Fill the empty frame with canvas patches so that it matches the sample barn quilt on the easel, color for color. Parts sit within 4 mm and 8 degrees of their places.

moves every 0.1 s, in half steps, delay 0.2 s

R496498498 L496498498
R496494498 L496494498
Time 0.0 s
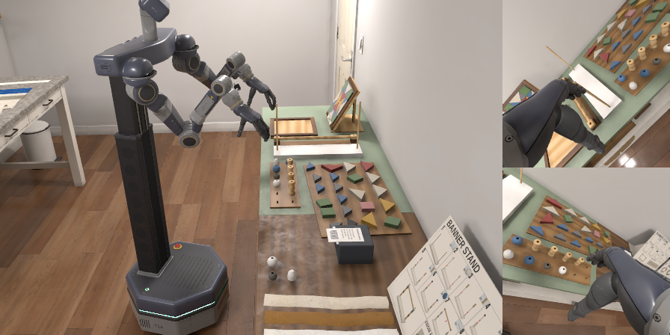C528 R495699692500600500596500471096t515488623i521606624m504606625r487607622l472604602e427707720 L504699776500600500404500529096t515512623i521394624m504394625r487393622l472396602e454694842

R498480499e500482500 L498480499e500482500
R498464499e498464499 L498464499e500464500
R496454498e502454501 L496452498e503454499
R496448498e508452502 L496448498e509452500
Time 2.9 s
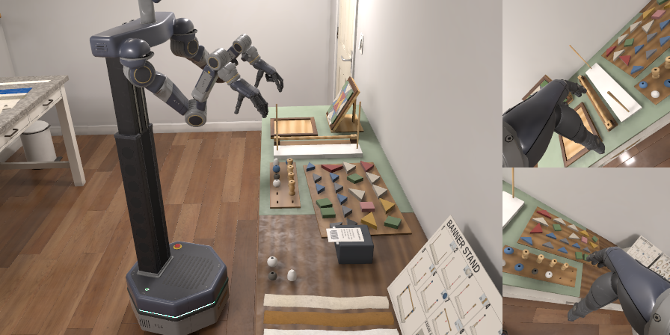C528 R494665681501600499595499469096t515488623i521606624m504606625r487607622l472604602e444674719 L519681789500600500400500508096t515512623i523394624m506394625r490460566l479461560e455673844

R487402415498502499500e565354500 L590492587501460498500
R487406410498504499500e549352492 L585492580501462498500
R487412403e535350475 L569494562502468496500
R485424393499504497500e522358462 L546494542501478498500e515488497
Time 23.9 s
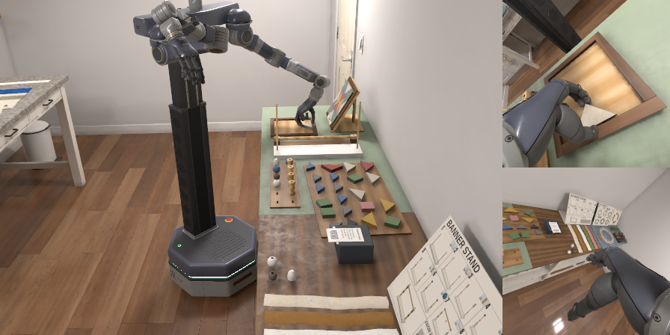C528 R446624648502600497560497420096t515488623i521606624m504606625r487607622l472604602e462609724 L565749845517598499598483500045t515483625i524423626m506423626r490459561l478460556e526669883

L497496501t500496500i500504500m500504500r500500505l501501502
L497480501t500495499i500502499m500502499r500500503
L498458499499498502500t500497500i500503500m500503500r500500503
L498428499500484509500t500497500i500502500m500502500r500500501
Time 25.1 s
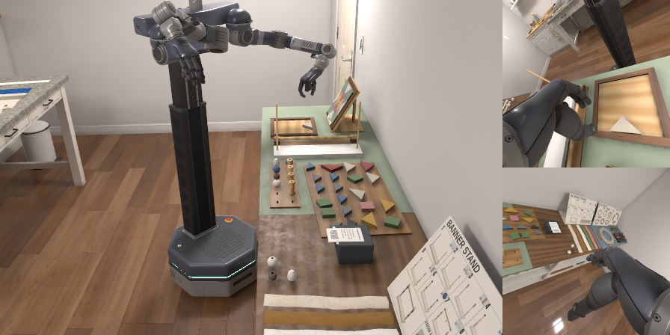C528 R446624648502600497560497420096t515488623i521606624m504606625r487607622l472604602e462609724 L565702835501600500586499552037t515479625i523428625m506427625r490460566l479461560e531646892

L495446378497452501500e527502473
L494456376497452501500
L492462375498454499500
L491464372498454499500
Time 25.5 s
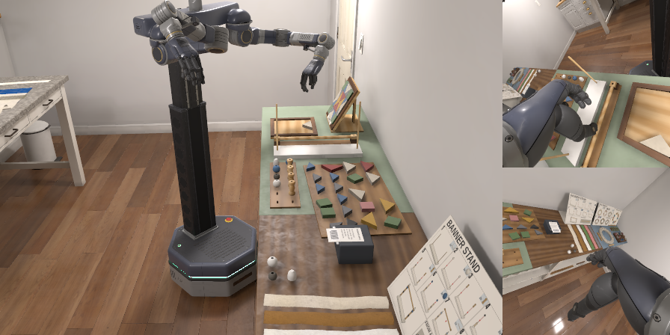C528 R446624648502600497560497420096t515488623i521606624m504606625r487607622l472604602e462609724 L564690812500600501565499576037t515479625i523428625m506427625r490460566l479461560e534645888

L492468370498454499500e545478447
L492470370498454499500e546470441
L492470370498454499500e545466433
L492472370496454498500e545460422
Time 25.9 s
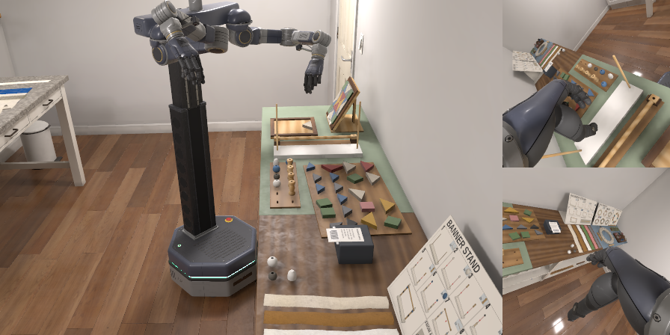C528 R446624648502600497560497420096t515488623i521606624m504606625r487607622l472604602e462609724 L563682781500600501532499595037t515479625i523428625m506427625r490460566l479461560e546641875

L494472371496452498500
L494472371498452499500
L493472373498456499500
L494476393497462496500e515452400
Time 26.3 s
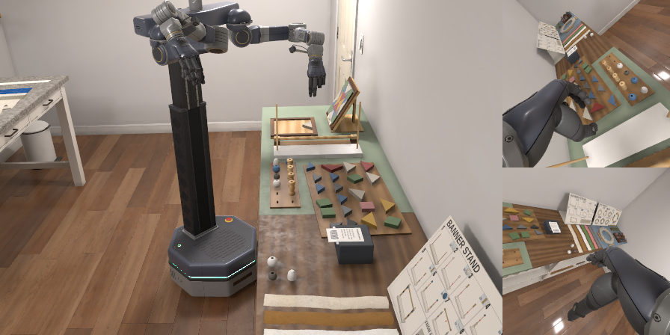C528 R446624648502600497560497420096t515488623i521606624m504606625r487607622l472604602e462609724 L561676752499600501497499600037t515479625i523428625m506427625r490460566l479461560e555631855

L493482422497472496500
L496490460498484499500
hold
hold
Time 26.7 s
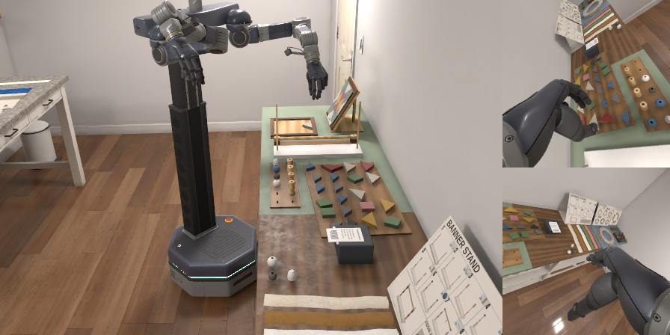C528 R445624648502600497560497420096t515488623i521606624m504606625r487607622l472604602e462609724 L560673734500600501476499597037t515479625i523428625m506427625r490460566l479461560e556623839

hold
hold
hold
L498500499
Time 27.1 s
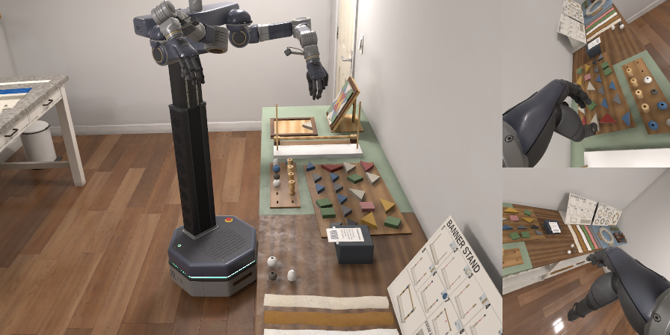C528 R446624648502600497560496420096t515488623i521606624m504606625r487607622l472604602e462609724 L561673735500600500475500597037t515479625i523428625m506427625r490460566l479461560e556623839

hold
L497500501
hold
hold
hold
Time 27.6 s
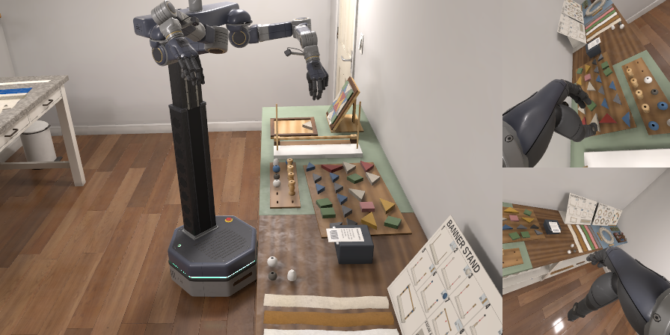C528 R446624648502600497560497420096t515488623i521606624m504606625r487607622l472604602e462609724 L561673734500600500475500597037t515479625i523428625m506427625r490460566l479461560e557623839

B501499501
B504494502
B509488504
B515481507
B520475510
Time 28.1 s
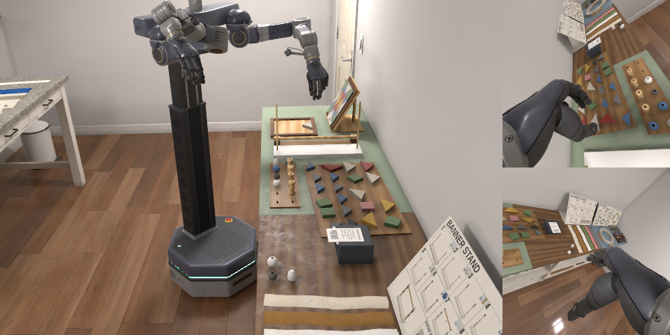C528 R446623647502600497561496421096t515488623i521606624m504606625r487607622l472604602e462609721 L561673734500600500475500597037t515479625i523428625m506427625r490460566l479461560e556624836

B524469511
B527464513
B531460515
B534456517
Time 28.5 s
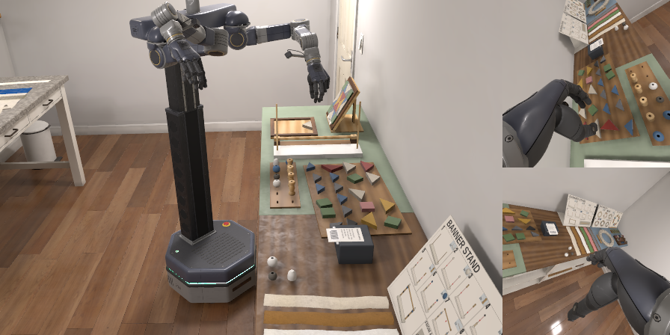C528 R449624632502600497563497422096t515488623i521606624m504606625r487607622l472604602e463609706 L561673722500600500472500596037t515479625i523428625m506427625r490460566l479461560e552624824

B537453518
B540450519
B541448519
B542447520
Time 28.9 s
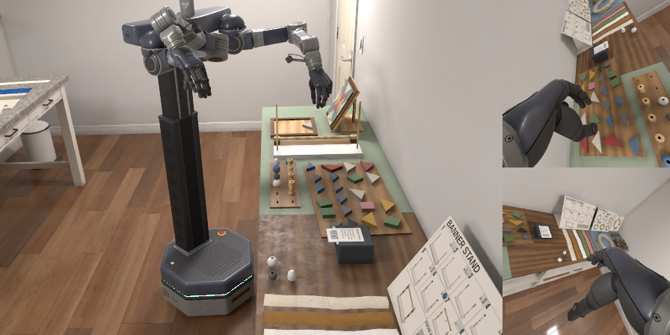C528 R455624608502600497567496426096t515488623i521606624m504606625r487607622l472604602e465609682 L561673705500600500467500594037t515479625i523428625m506427625r490460566l479461560e548624805

B543446520
B543446520
B541447520
B540449520
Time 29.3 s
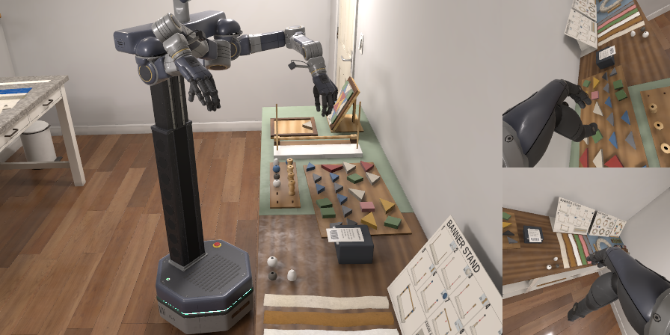C528 R463624579502600498572497430096t515488623i521606624m504606625r487607622l472604602e469609654 L564673682500600500461500592037t515479625i523428625m506427625r490460566l479461560e543623782

B538452519
B536455517
B533458515
B529462514
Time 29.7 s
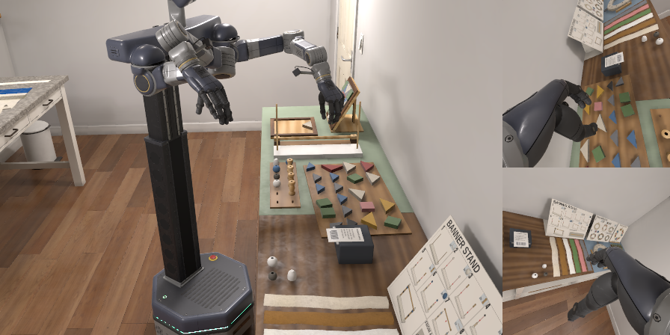C528 R473624553503600498576497435096t515488623i521606624m504606625r487607622l472604602e474609629 L567673662500600500455500589037t515479625i523428625m506427625r490460566l479461560e541623761

B525468512
B521473510
B516479508
B511485506
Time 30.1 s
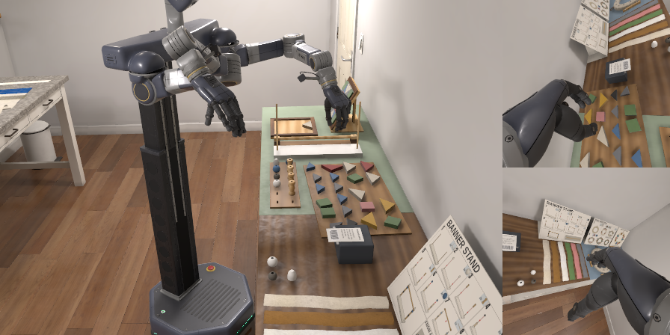C528 R480625535503600498578497438096t515488623i521606624m504606625r487607622l472604602e478609612 L570673647500600500452500588037t515479625i523428625m506427625r490460566l479461560e540623747

B507491503
hold
hold
L504526500500488500500
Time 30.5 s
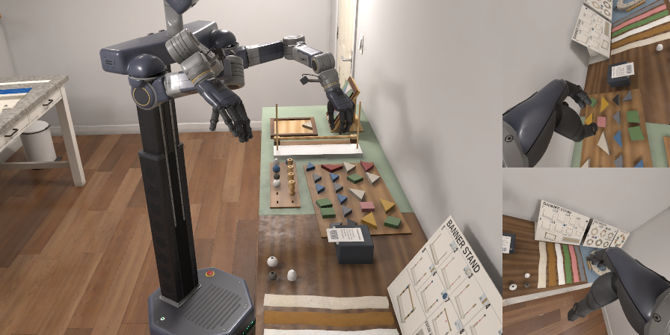C528 R483624529503600498579497439096t515488623i521606624m504606625r487607622l472604602e479609607 L571673642500600500450500587037t515479625i523428625m506427625r490460566l479461560e540623743

L511554492500476500500
L515578483500466500500
L519594476500460500500e512530454
Re501504498 L519602476498456499500e511536447
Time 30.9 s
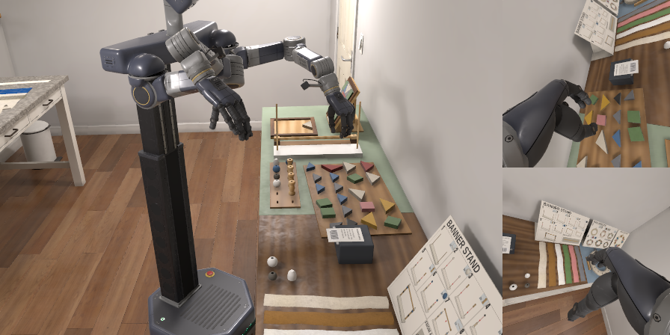C528 R483624530503600498579496439096t515488623i521606624m504606625r487607622l472604602e479609607 L573681642500600500440500580037t515479625i523428625m506427625r490460566l479461560e541627739

L517600480499456497500e508548441
L518600482501456498500e503556437
L517602484500456500500e498560434
L515602483498454499500e492562428
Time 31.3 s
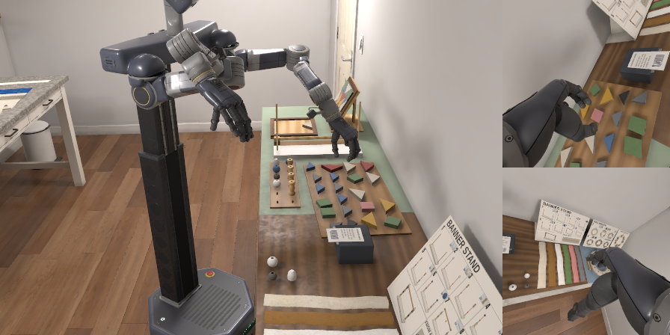C528 R483624529503600498579497439096t515488623i521606624m504606625r487607622l472604602e479609607 L577701637500600500420500560037t515479625i523428625m506427625r490460566l479461560e542633730

L514602487499454497500e486562423
L508604493501456498500e477564426
L502600496501458498500e471562429
L497584501501466498500e471552438
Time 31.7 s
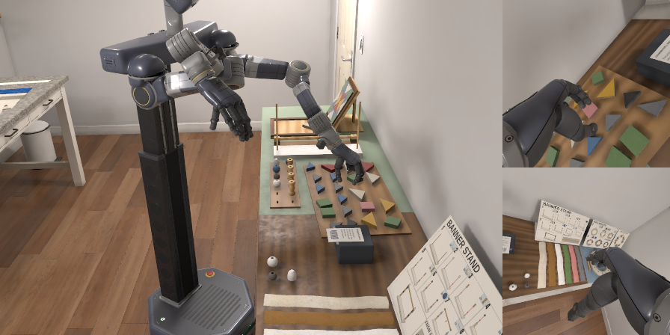C528 R483624529503600498579497439096t515488623i521606624m504606625r487607622l472604602e479609607 L581727633499600500403500525037t515479625i523428625m506427625r490460566l479461560e539650712

L496562503501478498500e475538456
L498532504
L498508504498498499500
hold
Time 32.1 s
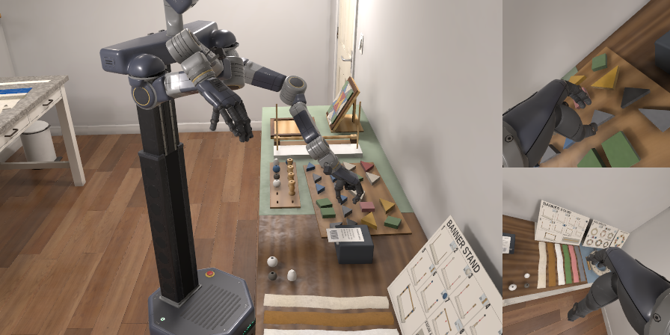C528 R483624529503600498579497439096t515488623i521606624m504606625r487607622l472604602e479609607 L582744633500600500400500504037t515479625i523428625m506427625r490460566l479461560e534658703

hold
hold
hold
hold
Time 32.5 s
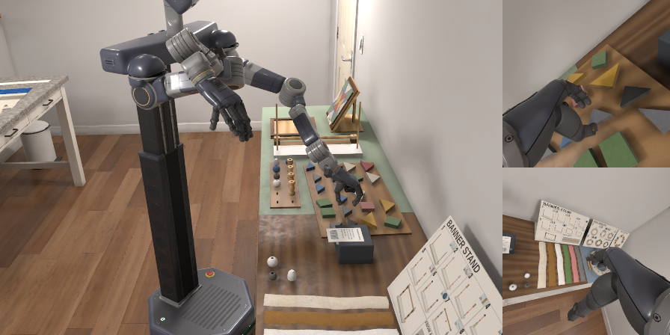C528 R483624529503600498579497439096t515488623i521606624m504606625r487607622l472604602e479609607 L582744633500600500400500504037t515479625i523428625m506427625r490460566l479461560e535658703

hold
L499496502
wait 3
L498514499502498501500
L496530498
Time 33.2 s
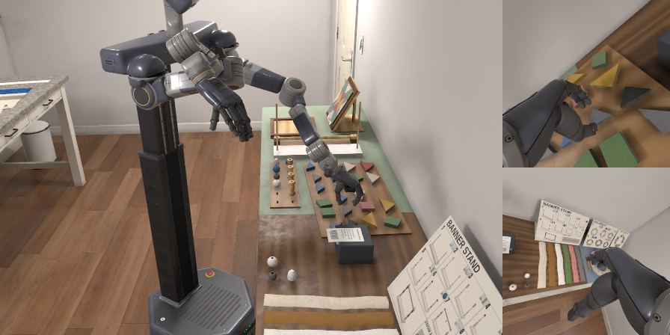C528 R483624529503600498579497439096t515488623i521606624m504606625r487607622l472604602e479609607 L582744633500600500400500504037t515479625i523428625m506427625r490460566l479461560e535658703

L497530501
L499522502
L499512502
L497506501
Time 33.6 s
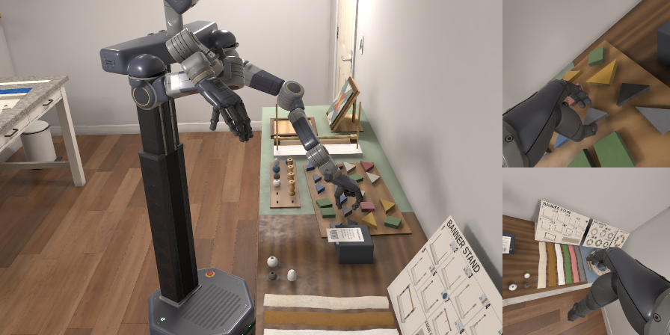C528 R483624529503600498579497439096t515488623i521606624m504606625r487607622l472604602e479609607 L582750632500600501400500503037t515479625i523428625m506427625r490460566l479461560e532662700

L496502503
hold
hold
hold
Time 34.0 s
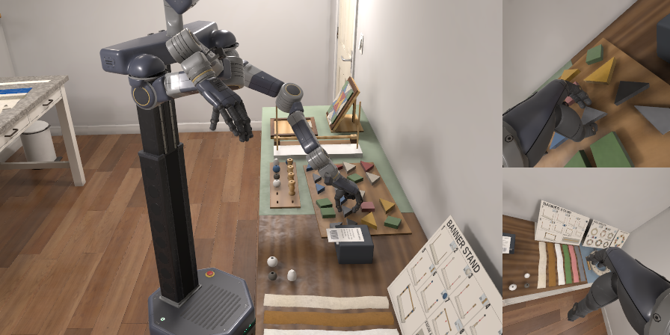C528 R483624529503600498579497439096t515488623i521606624m504606625r487607622l472604602e479609607 L582751632500600500400500503037t515479625i523428625m506427625r490460566l479461560e531662699

Lt500494500i500505500m500505500
hold
Lt500494500i500505500m500505500
Lt500495500i500505500m500505500
Lt500500499i500505500m500505500
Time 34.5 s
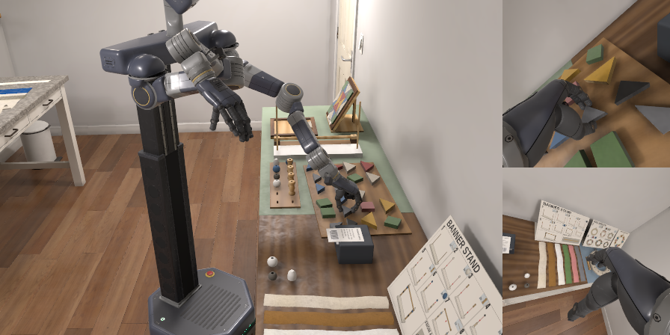C528 R483624529503600498579497439096t515488623i521606624m504606625r487607622l472604602e479609607 L582751632500600500400500503027t515474625i523432625m506432625r490460566l479461560e531662699

Lt500497499i500501499m500501499
Lt501491498i500502499m500502499r500500499l500500499
Lt501486497i500503499m500503498r500500497l500500497
Li499505499l501500497
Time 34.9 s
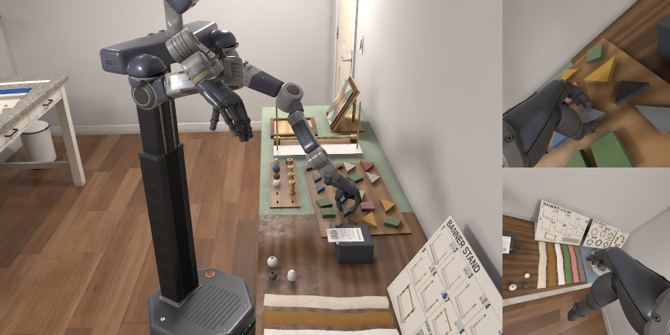C528 R483624529503600498579497439096t515488623i521606624m504606625r487607622l472604602e479609607 L582751632500600500400500503025t515474624i524434625m506433625r490460566l479461559e531662699

Li499506498m500506498r500500497
Li499507498r500500497l501499497
hold
Lr500500497l500500498
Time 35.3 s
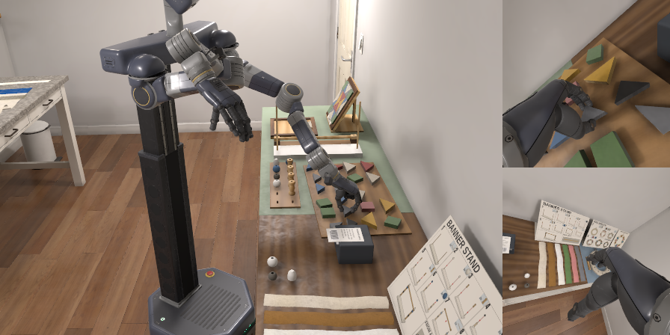C528 R483624529503600498579497439096t515488623i521606624m504606625r487607622l472604602e479609607 L582751632500600500400500503023t515472624i524434625m506433625r490460562l479461556e531662699

L499488502r500499497l500500498
L499470502
L497446501500506500500e519470521
L497422501498518499500r500499498l500499499e529458535
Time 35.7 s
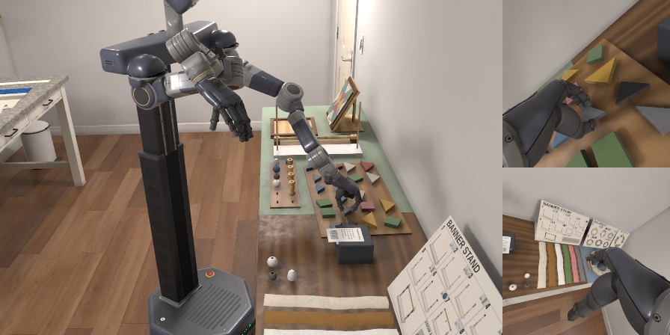C528 R483624529503600498579497439096t515488623i521606624m504606625r487607622l472604602e479609607 L582748632500600500400500503023t515472624i524434625m507434625r490459558l479460553e533661700

L500406504498528499500e533448550
L500394504499532502500e529442553
L505388503501534503500r499499499l500499499e523440548
L512386504500536500500e518442543
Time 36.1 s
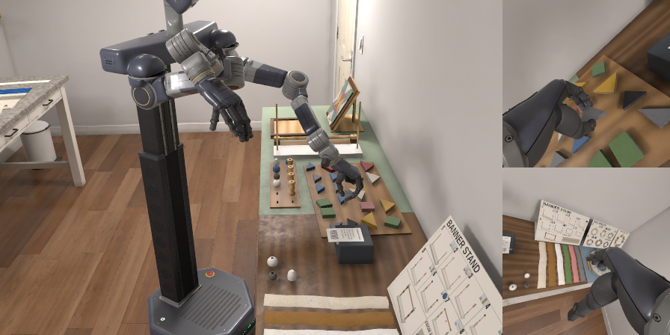C528 R483624529503600498579497439096t515488623i521606624m504606625r487607622l472604602e479609607 L582729632500600500402500521023t515472624i524434625m507434625r490458557l478459552e539650711

L522388505500536500500e512446542
L537392508500536500500e508450533
L546398510499536502500e505456525
L553400511499536502500e503468511
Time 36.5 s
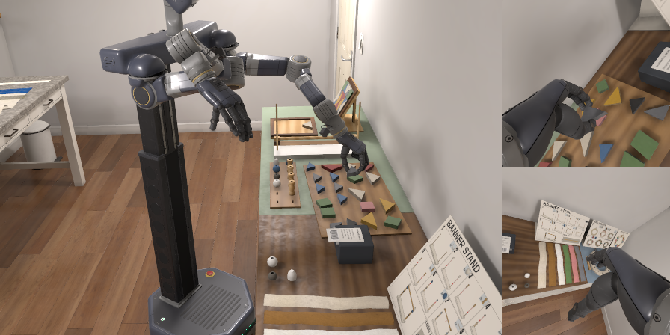C528 R483624529503600498579497439096t515488623i521606624m504606625r487607622l472604602e479609607 L587704633500600500412500547023t515472624i524434625m507434625r490458556l478459551e543637721

L551412510500532500500e500476504
L540432509500524500500
L524456506500516500500
L508478502
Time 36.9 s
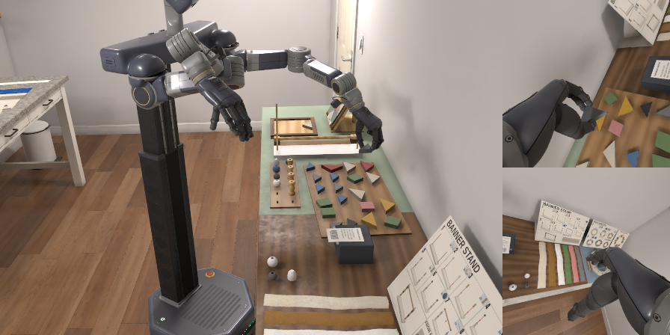C528 R483624529503600498579497439096t515488623i521606624m504606625r487607622l472604602e479610607 L599685635499600500425500566023t515472624i524434625m507434625r490458556l478459551e543631723

hold
hold
hold
hold
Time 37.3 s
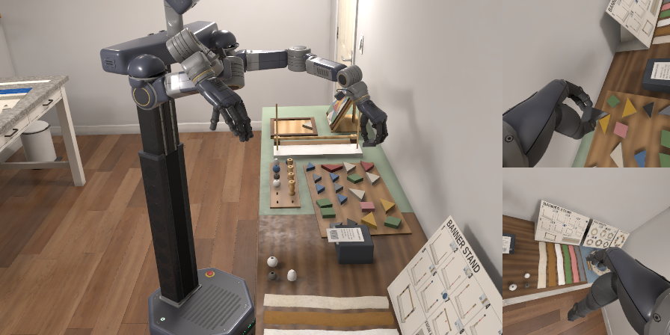C528 R483624529503600498579497439096t515488623i521606624m504606625r487607622l472604602e479609607 L600683635499600500427500569023t515472624i524434625m507434625r490458556l478459551e543630723

hold
L496500503t502489497
hold
L498500504
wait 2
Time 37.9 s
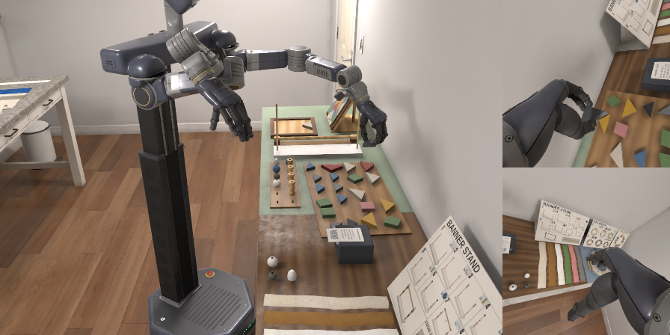C528 R483624529503600498579497439096t515488623i521606624m504606625r487607622l472604602e479609607 L600683636500600500427500568023t516472624i524434625m507434625r490458556l478459551e543630723

L497498501
B497505500
B492516501
B485528501
B479537501
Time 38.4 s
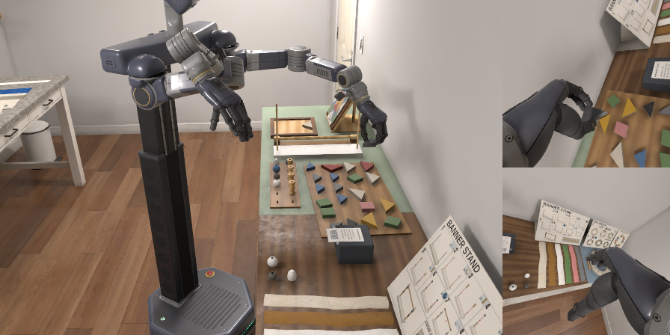C528 R483625530503600498579497439096t515488623i521606624m504606625r487607622l472604602e479609610 L600683636500600500427499568023t516472624i524434625m507434625r490458556l478459551e543630727

B475545501
B473550501
B471553501
B471553501
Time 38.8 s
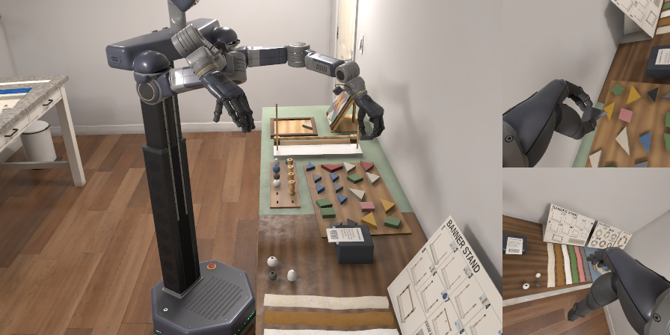C528 R485624552503600498579496439096t515488623i521606624m504606625r487607622l472604602e481609633 L602683659500600500427500568023t516472624i524434625m507434625r490458556l478459551e544630750

B472550501
B475545501
B479539501
B484530501
